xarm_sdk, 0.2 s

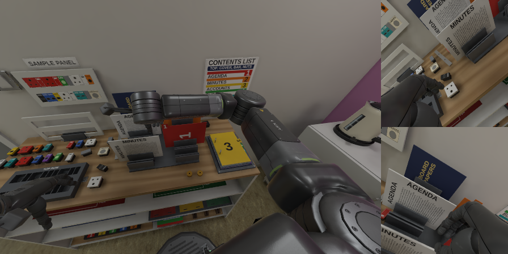R 491 -46 229, 17 9 -98, 94 -32 14, 14, tips 15 32 124, 21 61 126, 4 61 125, -12 61 122, -27 63 109. L 360 269 143, 0 0 -100, -94 34 0, 96, tips 15 12 123, 21 -106 124, 4 -106 125, -13 -107 122, -28 -104 102. Base. Camera 76 -33 579, 67 -31 -67, -41 -91 1
right.set_servo_cartesian([491.4, -45.9, 228.9, 172.0, -8.1, 72.6])
right.set_gripper_position(120)
right.move_thumb(15.0, 32.3, 124.1)
right.move_index(21.1, 60.7, 125.7)
right.move_middle(4.1, 61.2, 125.0)
right.move_ring(-12.1, 61.0, 121.7)
right.move_little(-27.1, 63.0, 109.4)
left.set_servo_cartesian([360.4, 269.2, 142.8, -180.0, 0.0, -110.0])
left.set_gripper_position(850)
left.move_thumb(15.1, 12.0, 123.1)
left.move_index(21.1, -105.7, 124.2)
left.move_middle(4.0, -106.2, 125.3)
left.move_ring(-12.5, -106.9, 121.5)
left.move_little(-28.1, -104.4, 102.2)
base.move(0.0, 0.0, 0.0)

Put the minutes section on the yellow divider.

right.set_servo_cartesian([505.8, 8.4, 226.1, 165.2, -1.4, 79.9])
right.move_index(21.2, 60.5, 125.7)
right.move_middle(4.1, 61.3, 125.0)
right.move_ring(-12.1, 61.1, 121.8)
right.move_little(-27.0, 63.3, 109.4)
left.set_servo_cartesian([360.3, 269.4, 142.6, -180.0, -0.1, -110.0])
base.move(0.0, -0.1, 0.0)
